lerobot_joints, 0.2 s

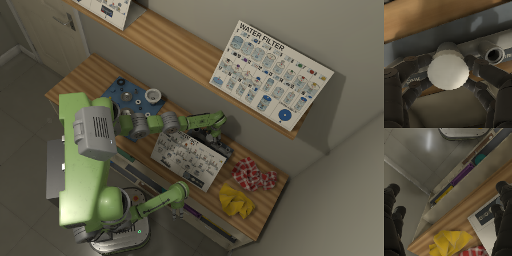R joints -12 -52 89 81 105 164 27, 362 -140 220, 0 0 -100, 0 100 0, 126, tips 18 -74 147, 18 74 147, -18 74 147, -18 -74 147. L joints 7 55 8 19 150 98 -100, 678 269 99, 0 1 -100, 44 -90 -1, 42, tips 19 29 146, 18 -29 146, -18 -29 146, -18 30 146. Torso joints 810. Base. Camera 199 -472 1775, 19 43 -88, 97 -20 12
{"right_j1.pos": -11.5, "right_j2.pos": -51.7, "right_j3.pos": 89.1, "right_j4.pos": 80.8, "right_j5.pos": 105.4, "right_j6.pos": 164.3, "right_j7.pos": 26.9, "right_grip.pos": 100, "right_thumb_x.pos": 18.4, "right_thumb_y.pos": -73.8, "right_thumb_z.pos": 146.7, "right_index_x.pos": 18.4, "right_index_y.pos": 73.7, "right_index_z.pos": 146.7, "right_middle_x.pos": -18.4, "right_middle_y.pos": 73.7, "right_middle_z.pos": 146.7, "right_ring_x.pos": -18.4, "right_ring_y.pos": -73.7, "right_ring_z.pos": 146.7, "left_j1.pos": 6.6, "left_j2.pos": 55.0, "left_j3.pos": 7.7, "left_j4.pos": 18.6, "left_j5.pos": 149.9, "left_j6.pos": 97.5, "left_j7.pos": -100.0, "left_grip.pos": 33, "left_thumb_x.pos": 19.2, "left_thumb_y.pos": 28.8, "left_thumb_z.pos": 145.9, "left_index_x.pos": 18.4, "left_index_y.pos": -28.8, "left_index_z.pos": 146.1, "left_middle_x.pos": -18.4, "left_middle_y.pos": -29.1, "left_middle_z.pos": 145.9, "left_ring_x.pos": -18.4, "left_ring_y.pos": 30.0, "left_ring_z.pos": 146.1, "t1.pos": 810.0, "forward.pos": 0.0, "left.pos": 0.0, "turn_left.pos": 0.0}

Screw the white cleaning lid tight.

{"right_j1.pos": -11.5, "right_j2.pos": -51.8, "right_j3.pos": 89.1, "right_j4.pos": 80.9, "right_j5.pos": 105.4, "right_j6.pos": 164.3, "right_j7.pos": 26.9, "right_grip.pos": 100, "right_thumb_x.pos": 18.4, "right_thumb_y.pos": -73.8, "right_thumb_z.pos": 146.7, "right_index_x.pos": 18.4, "right_index_y.pos": 73.6, "right_index_z.pos": 146.7, "right_middle_x.pos": -18.4, "right_middle_y.pos": 73.6, "right_middle_z.pos": 146.7, "right_ring_x.pos": -18.4, "right_ring_y.pos": -73.6, "right_ring_z.pos": 146.7, "left_j1.pos": 6.6, "left_j2.pos": 55.1, "left_j3.pos": 9.8, "left_j4.pos": 15.2, "left_j5.pos": 150.6, "left_j6.pos": 95.9, "left_j7.pos": -126.2, "left_grip.pos": 21, "left_thumb_x.pos": 18.7, "left_thumb_y.pos": 13.0, "left_thumb_z.pos": 141.2, "left_index_x.pos": 18.4, "left_index_y.pos": -6.2, "left_index_z.pos": 139.1, "left_middle_x.pos": -18.4, "left_middle_y.pos": -6.5, "left_middle_z.pos": 139.1, "left_ring_x.pos": -18.4, "left_ring_y.pos": 7.6, "left_ring_z.pos": 139.6, "t1.pos": 810.0, "forward.pos": -0.1, "left.pos": 0.0, "turn_left.pos": 0.0}
